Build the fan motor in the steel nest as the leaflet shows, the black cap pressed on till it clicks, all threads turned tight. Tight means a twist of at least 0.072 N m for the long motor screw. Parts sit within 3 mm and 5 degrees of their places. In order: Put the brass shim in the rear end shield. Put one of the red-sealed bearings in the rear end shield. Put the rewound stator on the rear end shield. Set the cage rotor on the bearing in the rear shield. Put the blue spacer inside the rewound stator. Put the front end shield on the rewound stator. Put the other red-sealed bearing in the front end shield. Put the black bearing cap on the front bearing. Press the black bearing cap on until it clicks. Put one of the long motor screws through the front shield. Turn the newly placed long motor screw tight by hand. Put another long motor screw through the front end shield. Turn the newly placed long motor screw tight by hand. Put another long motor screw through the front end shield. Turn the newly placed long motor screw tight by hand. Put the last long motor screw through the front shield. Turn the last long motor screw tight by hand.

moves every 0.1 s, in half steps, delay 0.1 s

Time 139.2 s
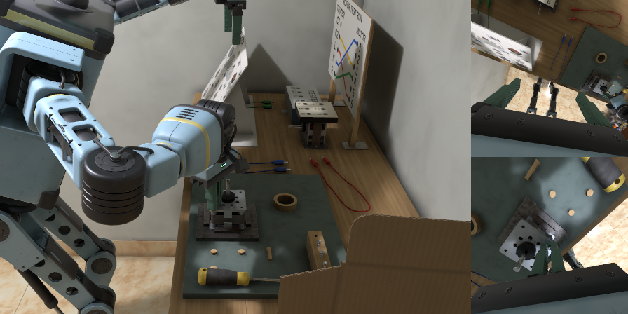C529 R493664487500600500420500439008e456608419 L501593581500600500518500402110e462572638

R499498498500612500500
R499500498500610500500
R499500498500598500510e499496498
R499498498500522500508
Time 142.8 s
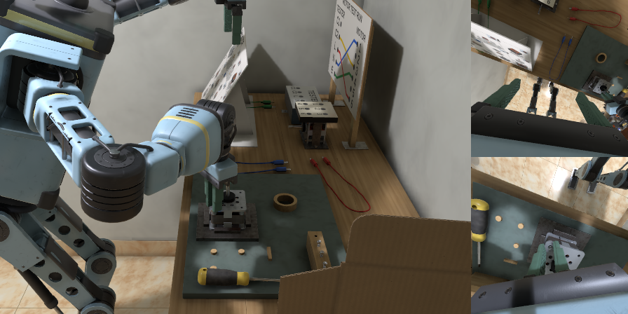C529 R493664486500600500444500583016e456606418 L501593581500600500518500402110e462572638

hold
hold
R502500499500508500500
R502500499500546500500e500494500
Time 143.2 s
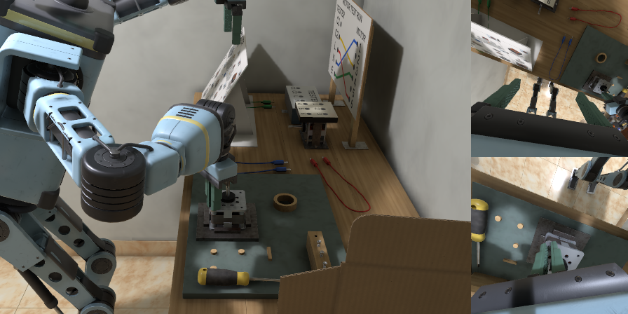C529 R493664487500600500444500583008e456606419 L500593581500600500518500402110e462572638

R502500499500586500500
R503500498501604502500
R502500496501608502500
R502500496500608500500
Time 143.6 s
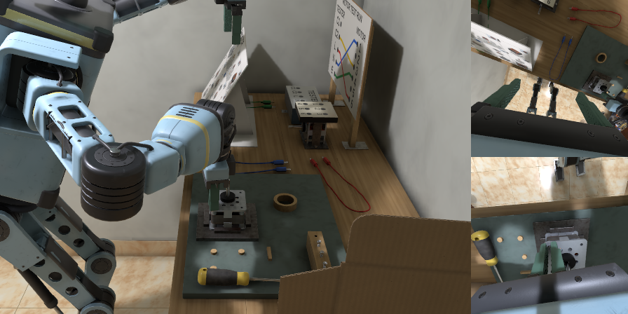C529 R493664487499600501503499600008e456606419 L500593581500600500518500402110e462572638

R502500496498602501500
R502500496498564501500e502494499
R502500496499524498500
hold
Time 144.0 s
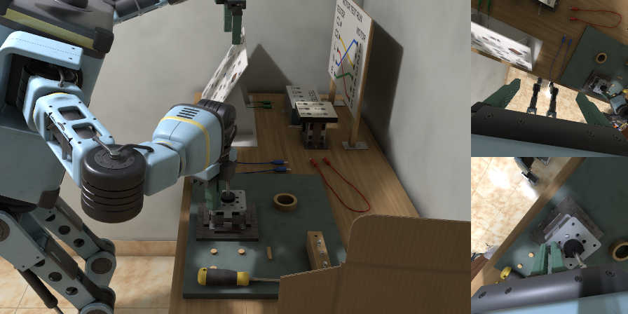C529 R493664487499600501557500582008e456605419 L500593581500600500518500402110e462572638

hold
R501500495498530501500
R501500495498558501500
R501500495498568501500
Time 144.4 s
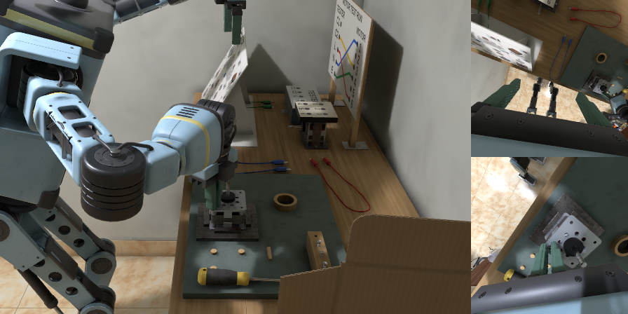C529 R493664487500600501569500572008e456606419 L500593581500600500518500402110e462572638

R501500495498570501500
R501500495500568500500
R501500495500570500500
R501500495498570501500
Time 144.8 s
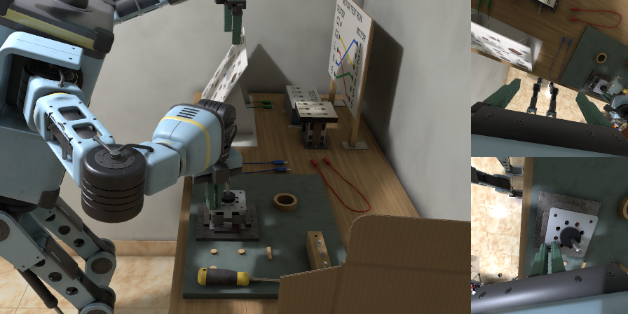C529 R493664487500600501595500530008e456606419 L501593581500600500518500402110e462572638

R501500495498566501500
R500500493497550499500
R499500494497534499500
R499500494498526501500
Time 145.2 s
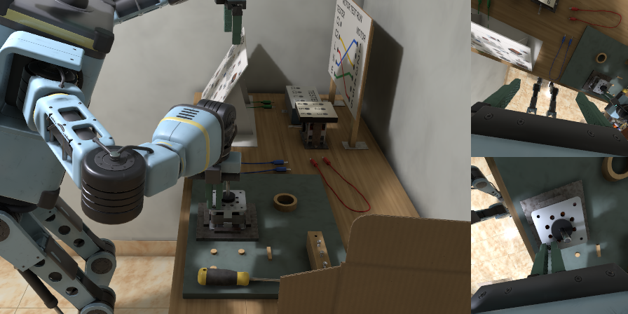C529 R493664487500600501599500486008e456607419 L501593581500600500518500402110e462572638

R500500496498524501500e501490497
R500500496500524500500
R500500496500524500500
R500500496498524501500
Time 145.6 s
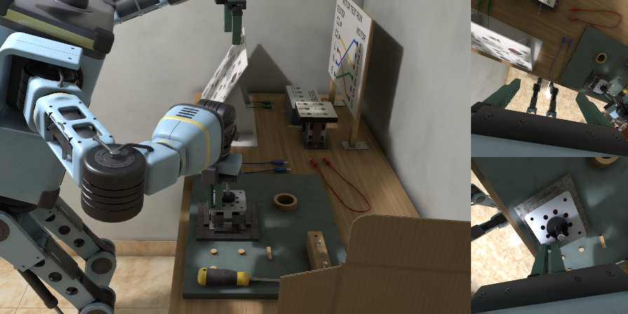C529 R493664487500600501596500472008e456606418 L501593581500600500518500402110e462572638

R500500496498524501500
R500500496498524501500
R500500496500524500500
R500500496500524500500
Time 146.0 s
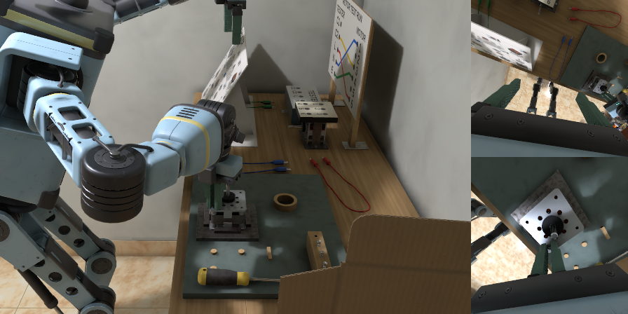C529 R493664487500600501589500454008e456606418 L501593581500600500518500402110e462572638

R501500497498526501500
R501500497498542501500
R501500497500556500500
R501500497500550500500
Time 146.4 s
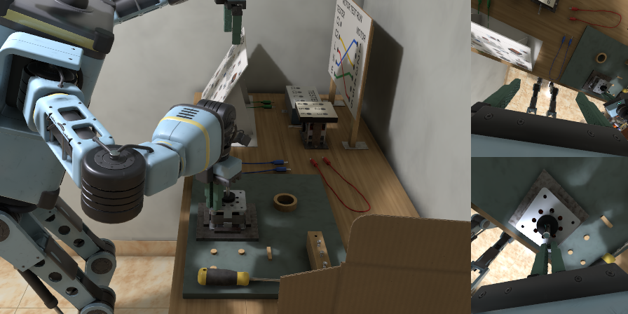C529 R493664487500600500575500434008e456607418 L500593581500600500518500402110e462572638

R501500497500534500500
R502500499500526500500
R502500499499524498500
R503500498499524498500
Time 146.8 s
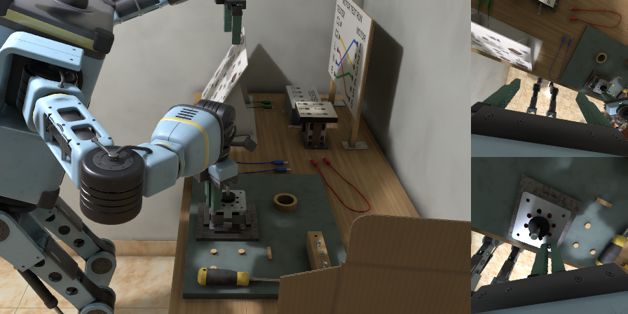C529 R493664486500600501556501417008e456607418 L500593581500600500518500402110e462572638

R503500498500526500500
R503500498500542500500
R503500498500556500500
R502500496500548500500
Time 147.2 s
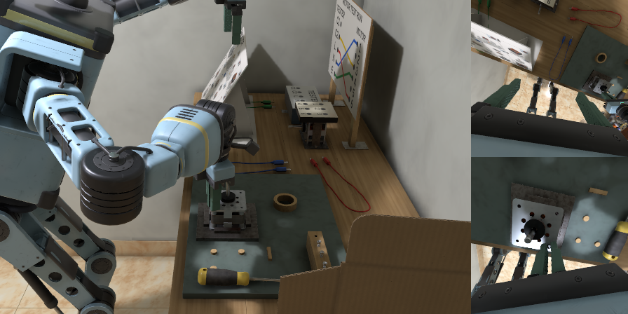C529 R493664487500600501533501406008e456607419 L500593581500600500518500402110e462572638

R500500500500478500500
hold
hold
hold
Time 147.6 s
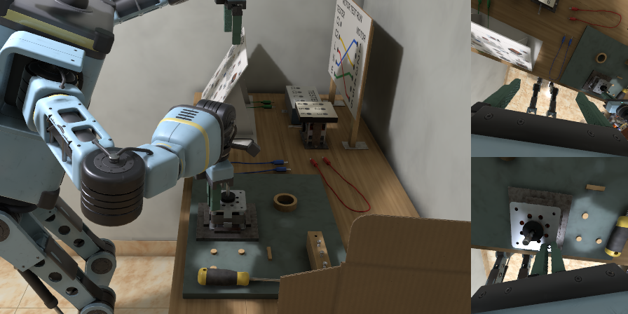C529 R493664487500600501537501407008e456608419 L501593581500600500518500402110e462572638

hold
R499500498500518500500
R499500498500534500500
R500500500500540500500
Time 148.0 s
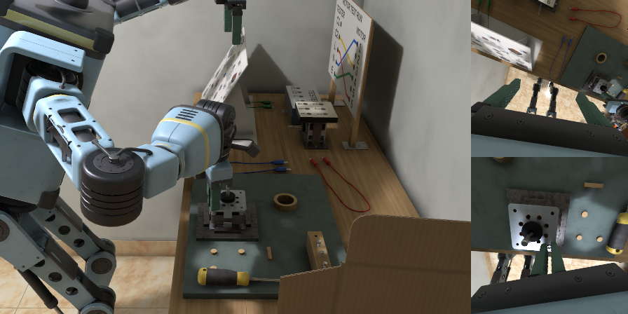C529 R493664487500600501526501403008e456608418 L501593581500600500518500402110e462572638

R500500500500542500500
R502500499500542500500
R502498499500540500500
R501498497500524500500
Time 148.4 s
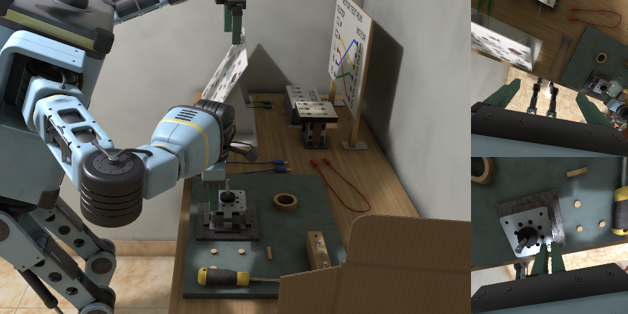C529 R493664487500600501493501400008e456608419 L501593581500600500518500402110e462572638

R501498497500508500510
hold
R500500500
hold
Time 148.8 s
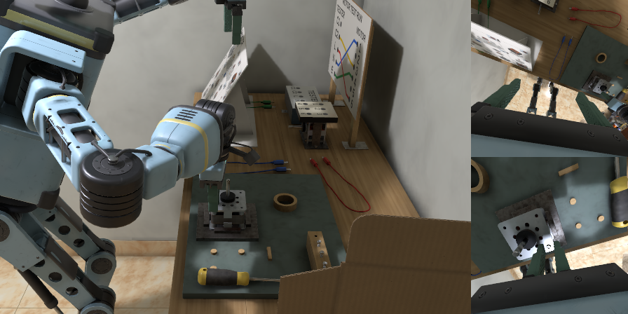C529 R493664486500600501491501400018e456608418 L500593581500600500518500402110e462572638

hold
hold
R502478499500498500500
R505458497500492500503
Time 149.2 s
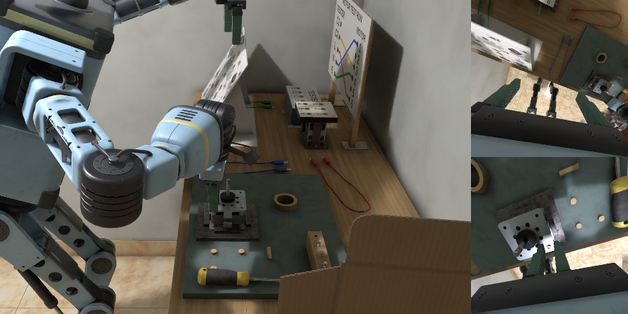C529 R493662486500600501492501400018e456608418 L501593581500600500518500402110e462572638

R523460491500474500500e505480501
R543474482498454501500
R563488472499434498500
R574504468499422498500
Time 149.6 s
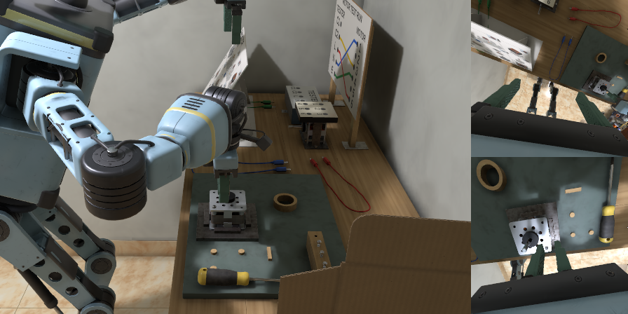C529 R502656483500600501524501403021e457605419 L500593581500600500518500402110e462572638

R577508466499416498500
R577508466497414499500
R576508467497414499500
R577508466499414498500
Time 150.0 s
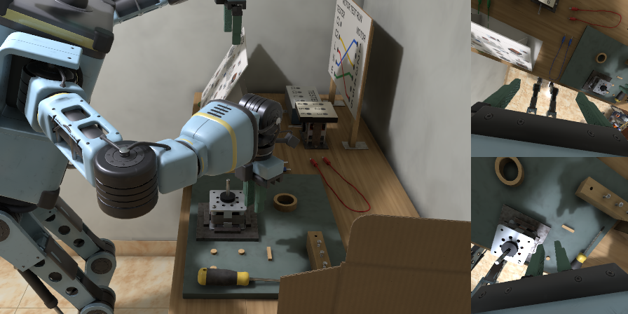C529 R518657475499600500577501437021e462607423 L500593581500600500518500402110e462572638

R579510465499414498500e528498523
R578510468499414498500e532496527
R578510468499414498500
R576512467499416498500
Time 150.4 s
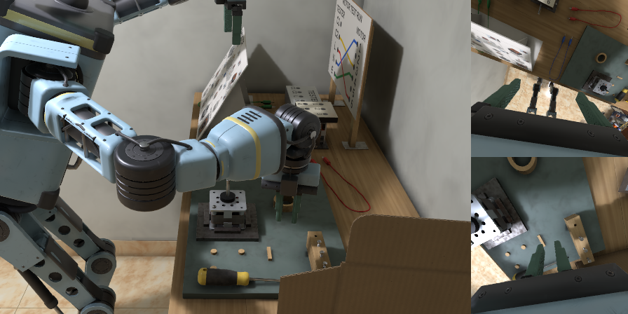C529 R538660467499600500600501505021e469607429 L501593581500600500518500402110e462572638

R572512469500420496500
R554512477500440496500
R536508486499460498500
R519504493499480498500
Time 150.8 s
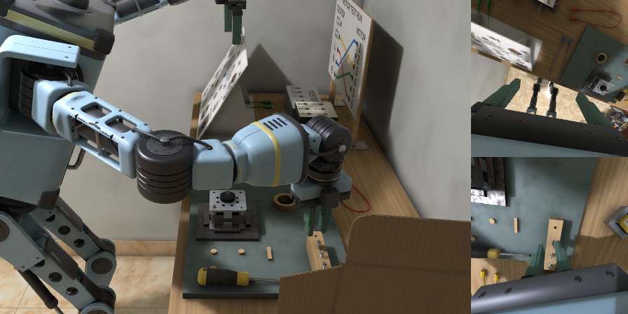C529 R548662463500600500591500541021e475608436 L501593581500600500518500402110e462572638

R506500499499494498500
hold
hold
R500500500500500500500
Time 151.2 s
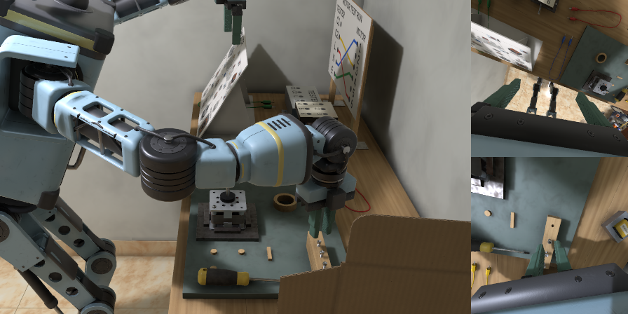C529 R548662462500600500590500544021e476608437 L501593581500600500518500402110e462572638

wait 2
R500514500
R501526502
R501528502
R501520502
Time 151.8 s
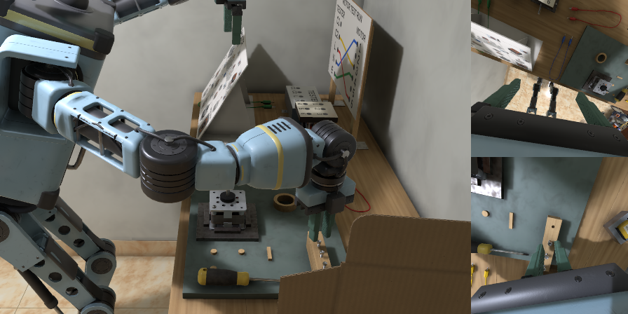C529 R549666463500600500590500544021e476609437 L501593581500600500518500402110e462572638

R500512500
hold
hold
R500500500500500500479
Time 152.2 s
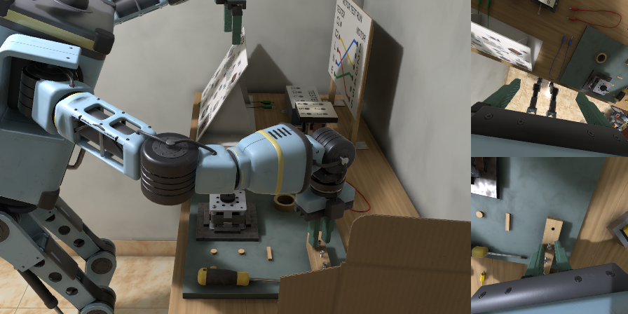C529 R549668463500600500590500544021e476610437 L500593581500600500518500402110e462572638

hold
hold
hold
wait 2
R500474500
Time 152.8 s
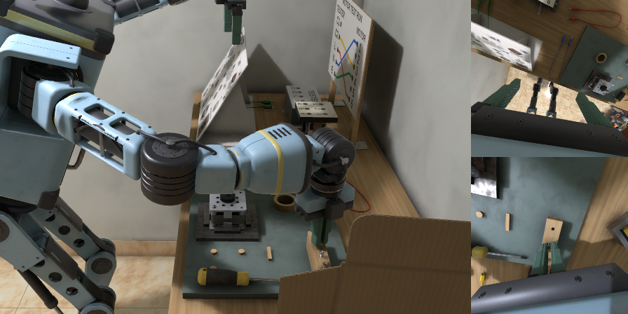C529 R549668463500600500590500544008e476610437 L501593581500600500518500402110e462572638

R500448500e501474497
R498424501500498500500e502464496
R494416506500494500500
R477436520500474500500
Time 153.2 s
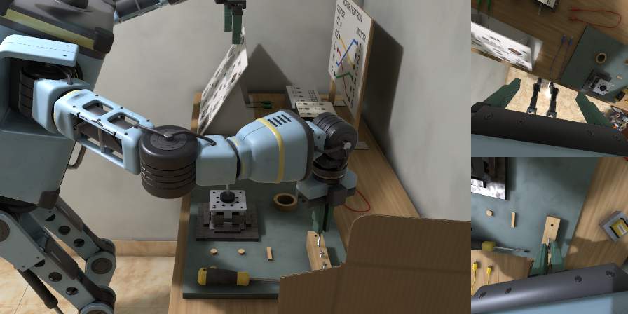C529 R548653463500600500589500546008e476604436 L500593581500600500518500402110e462572638

R461462539500452500500
R441486558500430500500
R427500569500414500500
R422506576498406501500e486500485
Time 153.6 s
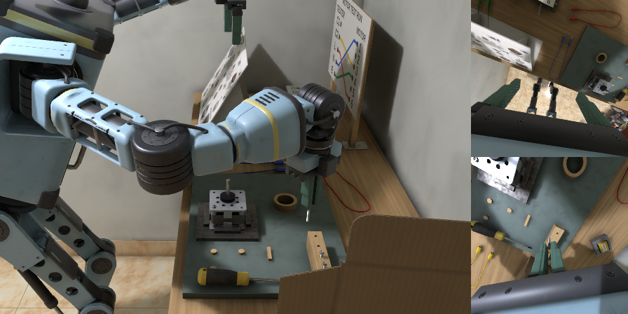C529 R536648475501600500556499583008e472603432 L501593581500600500518500402110e462572638

R420506577498404501500e492498491
R420506577501404502500e495504496
R421506575501406502500e501506502
R428506570501412502500e507504508
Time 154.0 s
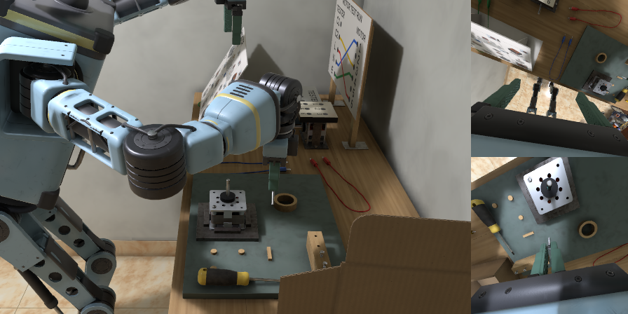C529 R519649491501600500487500599008e471603431 L500593581500600500518500402110e462572638

R434506562501422502500e510506513
R453502546500444500500e509502511
R469502530500464500500
R485502514501484502500
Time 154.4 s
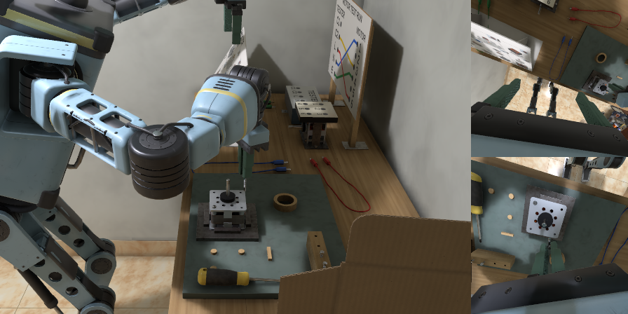C529 R508650502500600500445500583008e473604433 L500593581500600500518500402110e462572638

hold
R500500500500500500500
hold
hold
hold
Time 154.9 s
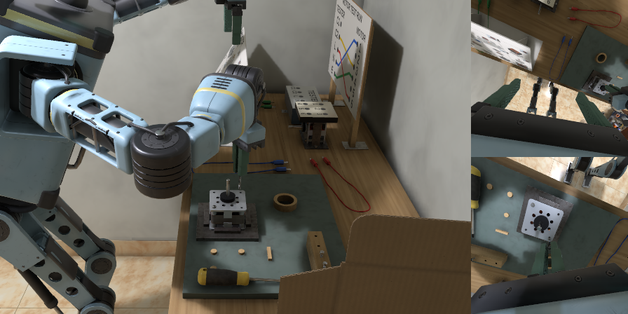C529 R507650502500600500443500582008e473604433 L501593581500600500518500402110e462572638

hold
R503504501
R503508501
R501510502
R501510502
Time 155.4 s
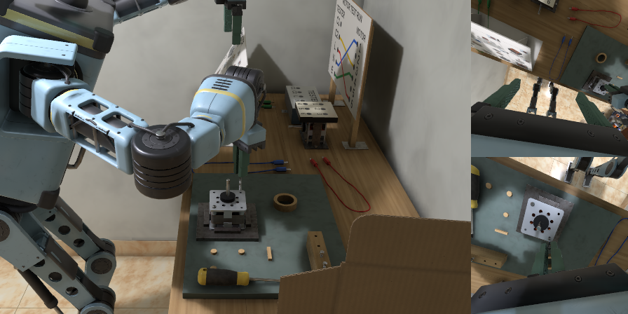C529 R507651502500600500443500582008e473605434 L501593581500600500518500402110e462572638

R501512502
R501512502
R500512500
R502510499
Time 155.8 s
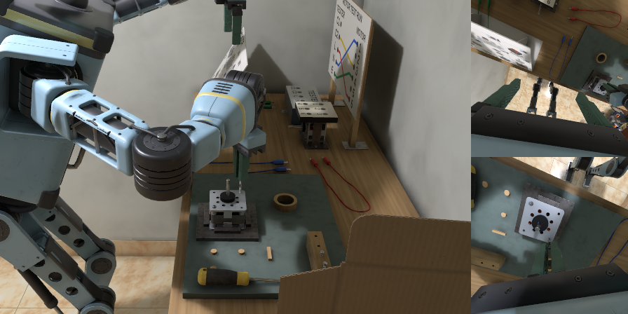C529 R508654502500600500443500582008e473606434 L501593581500600500518500402110e462572638

R502510499
R500512500
R498512501
R498512501
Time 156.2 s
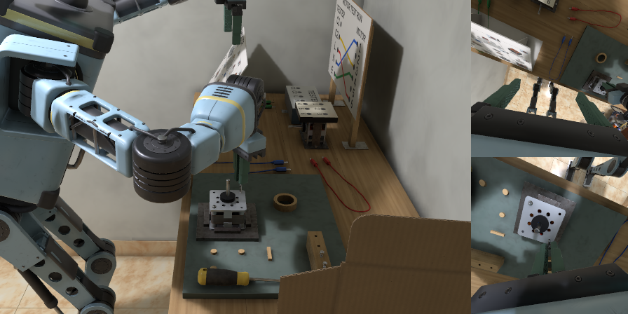C529 R508657502500600500443500582008e473607434 L501593581500600500518500402110e462572638

R500512500
R500512500
R500510500
R500510500
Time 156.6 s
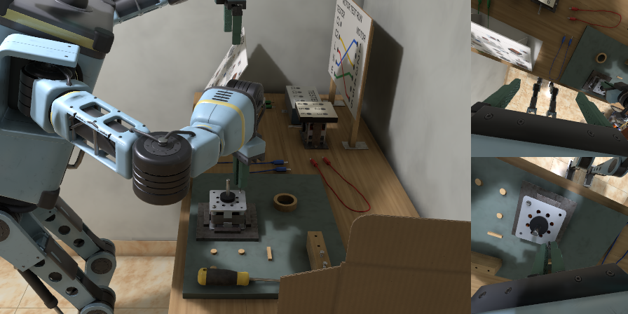C529 R508659503500600500443500582008e473608434 L501593581500600500518500402110e462572638

R500512500
R500512500
R500512500
R500510500
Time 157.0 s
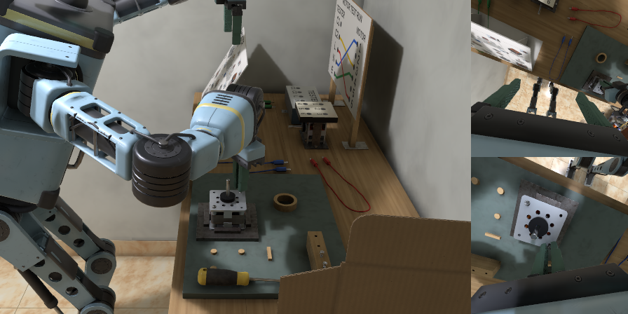C529 R508662502500600500443500582008e473609434 L501593581500600500518500402110e462572638

R500510500
R500512500
R499510498
hold
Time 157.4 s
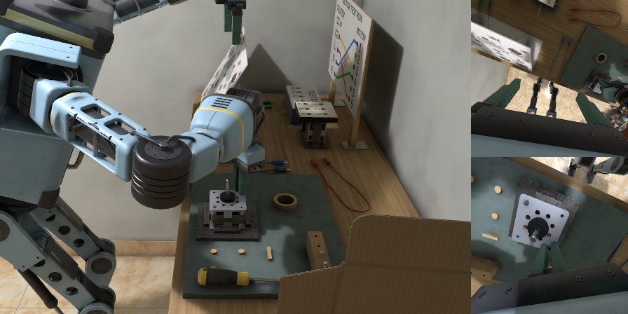C529 R508663503500600500443500582008e473610434 L500593581500600500518500402110e462572638

R499508498
R500500500500500500500
hold
hold
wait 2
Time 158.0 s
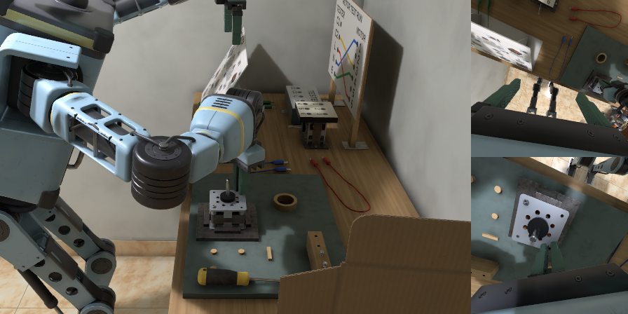C529 R508663503500600500443500582008e473610434 L500593581500600500518500402110e462572638

hold
R499500498501544502500
R499500498501588502500
R499500498499602503500
R499500498499604503500
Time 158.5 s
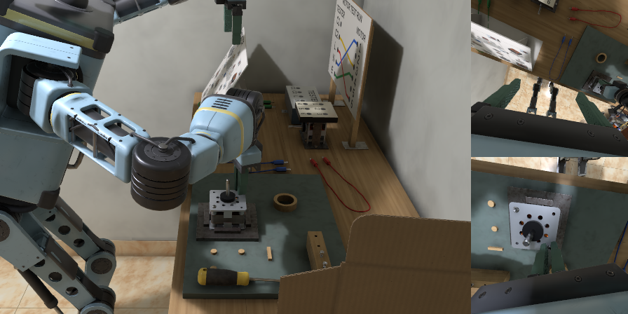C529 R508663503500600501482499598008e472611434 L501593581500600500518500402110e462572638

R499500498500604500500e500500500
R499500498500606500500
R499500498501604502500
R501500497499604503500
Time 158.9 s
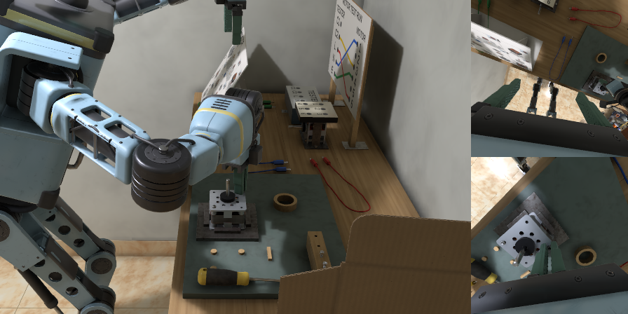C529 R508663503501600501566499575008e472612434 L501593581500600500518500402110e462572638

R500500496499604503500
R498500497501606502500e499498498
R498500497498606501500
R498500497499604503500
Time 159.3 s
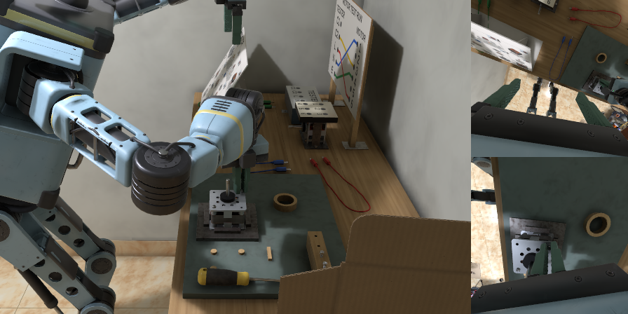C529 R508663503501600500600499506008e472613434 L501593581500600500518500402110e462572638

R498500497499604503500
R498500497499606503500
R498500497499606503500
R497500495501604502500e497502499
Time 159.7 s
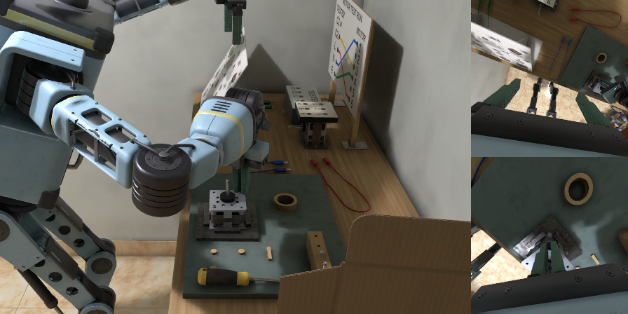C529 R508663503500600500574500433008e472615435 L501593581500600500518500402110e462572638

R496500498501604502500
R496500498499604503500
R496500498499604503500
R496500498501604502500e497506499
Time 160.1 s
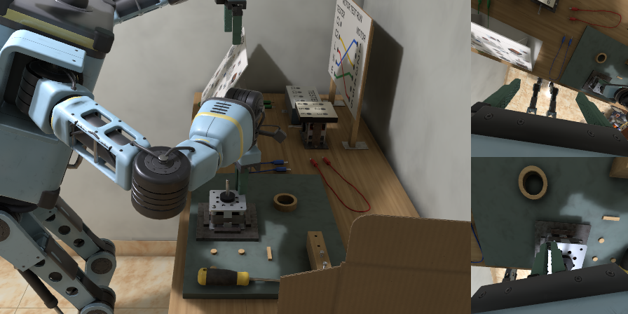C529 R508663503501600500504500400008e472616435 L501593581500600500518500402110e462572638

R496500498501606502500
R496500498501606502500
R496500498501604502500e500502500
R497500499501604502500
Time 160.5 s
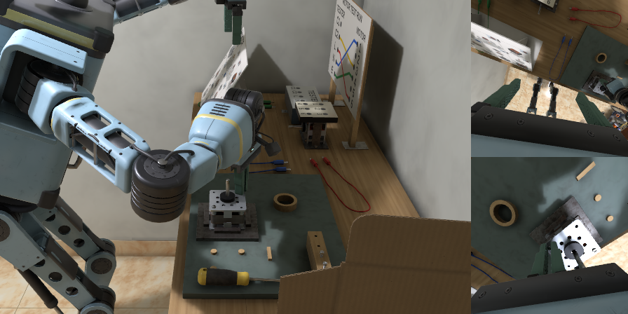C529 R508663503501600500431500427008e471617435 L501593581500600500518500402110e462572638

R497500499501604502500
R497500499501604502500
R497500499501606502500
R497500499501590502510e498502501
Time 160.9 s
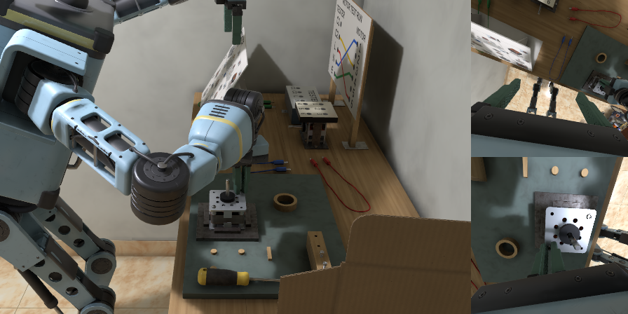C529 R508663503501600500401500488008e471620435 L501593581500600500518500402110e462572638

R497500499501514502508
R499500498500434500500
R500500500499396498500
R501498502499390498500
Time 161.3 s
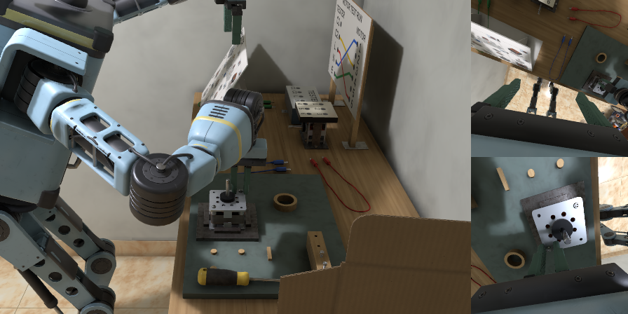C529 R508663502500600500402500481016e471619435 L500593581500600500518500402110e461572638

R500500500500390500500
R500500500498390501500e503486498
R500500500499388498500
R500498500499390498500
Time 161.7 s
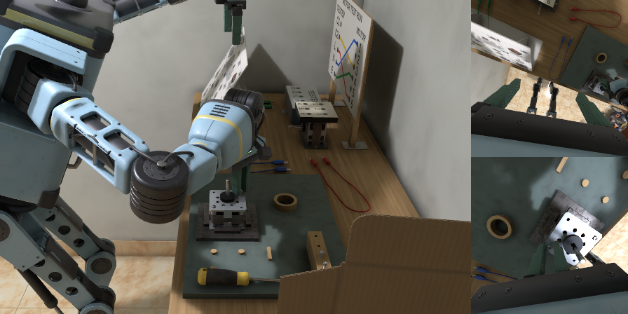C529 R508663502500600500448500414016e472617435 L501593581500600500518500402110e461572638

R500500500500390500500
R500500500500390500500
R500500500499388498500
R500500500499388498500e503488498
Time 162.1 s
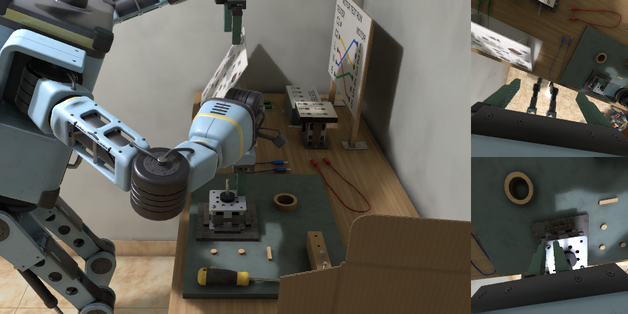C529 R508663502500600500539500408016e472616435 L501593581500600500518500402110e461572638

R500500500499390498500
R500500500499390498500
R500500500500390500500
R500500500500390500500
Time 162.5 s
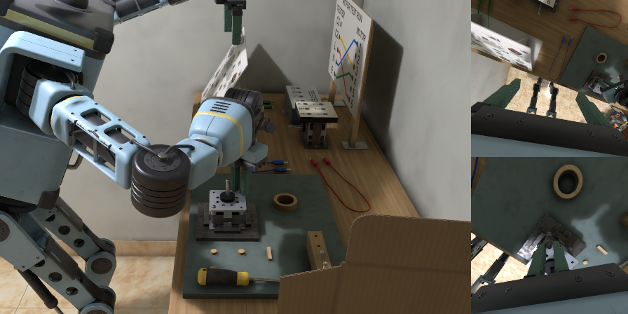C529 R508663502500600500595500468016e472614434 L500593581500600500518500402110e462572638

R500500500499390498500e502488499
R500500500499390498500
R500500500499390498500
R500500500499390498500
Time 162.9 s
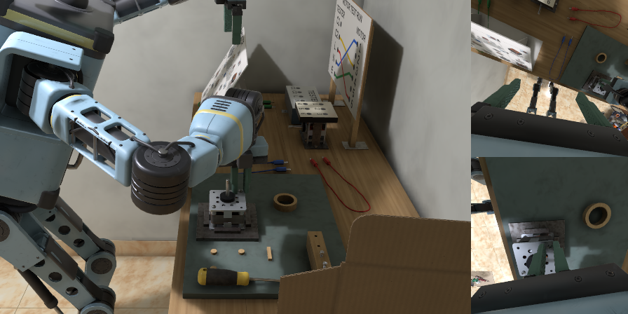C529 R508663502500600500592500539016e472612434 L500593581500600500518500402110e462572638

R500500500500390500500
R500500500500390500500e502490499
R500500500499388498500
R500500500499388498500
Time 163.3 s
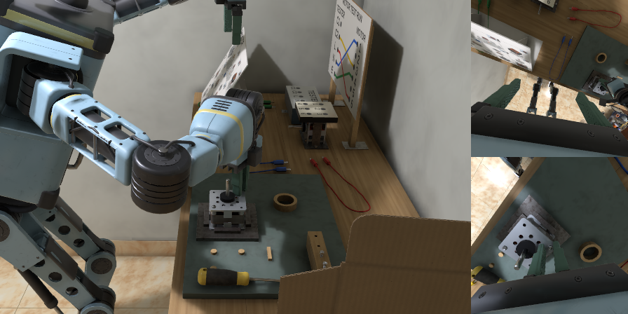C529 R508663502500600500532500595016e472611434 L501593581500600500518500402110e462572638

R501500502500390500500
R501500502500388500500
R500500500499390498500e499492498
R500500500501398497500
